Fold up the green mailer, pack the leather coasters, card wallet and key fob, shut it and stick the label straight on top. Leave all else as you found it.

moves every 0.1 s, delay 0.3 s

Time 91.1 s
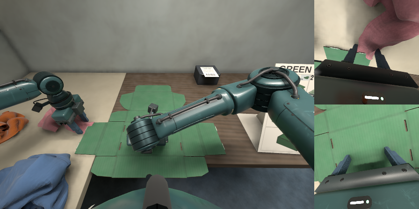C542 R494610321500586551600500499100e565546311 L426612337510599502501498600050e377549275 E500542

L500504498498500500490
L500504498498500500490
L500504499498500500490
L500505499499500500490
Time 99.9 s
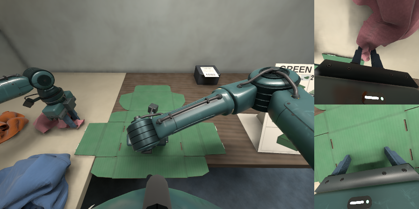C542 R494610320500586551600500499100e565546311 L417609341510599501501499600025e377548274 E500542

L525490512498500488506
L529498514498499482500e507502511
L531501514498499478504
L530502514498499476500
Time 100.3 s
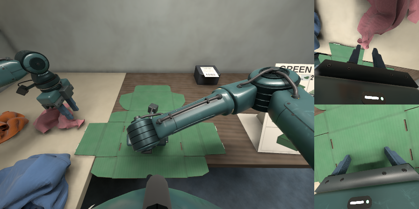C542 R494610320500586551600500499100e565546311 L421597342513599500501500600035e378545276 E500542

L530502514498499476500
L531503515498499476500
L531503515498499476500
L531503514498498476500
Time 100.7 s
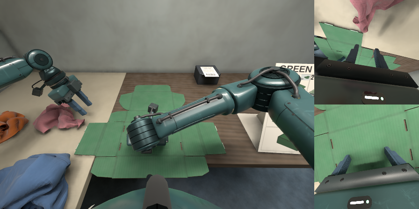C542 R494610320500586551600500499100e565546311 L433596348542591497500503600045e381548280 E500542

L530502514498498476500
L530503514498499476500
L528503513498499478500
L518502509498499486500
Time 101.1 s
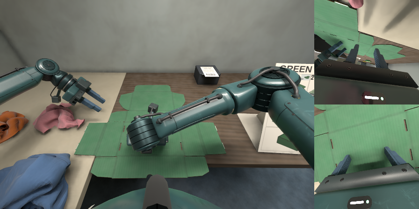C542 R494610320500586551600500499100e565546311 L447597353570571495500507600045e385555284 E500542

L507501504
L500500501500500499500
hold
hold
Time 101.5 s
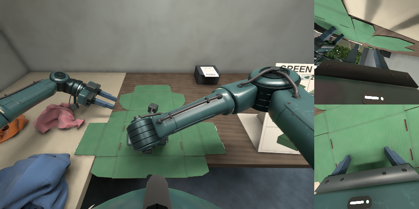C542 R494610320500586551600500499100e565546311 L458597358588547494501510599045e392564288 E500542

L504510499
L507519497
L509523496500499500500
L507521497
